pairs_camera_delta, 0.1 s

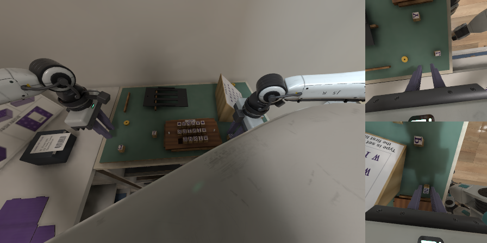R 216 62 536, -7 58 81, 7 82 -57, 27. L -297 41 493, 0 57 82, 8 82 -57, 29. Base. Head -28 55. Camera 512, 0 -57 -82

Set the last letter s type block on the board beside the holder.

R: position x=+0 y=+0 z=+0 rotation rx=+0.1 ry=+0.0 rz=+0.0 grip=+5 | L: position x=+0 y=+0 z=+0 | base forward=+0 left=+0 turn_left=+0.0 | head pan=+0.1 tilt=+0.0
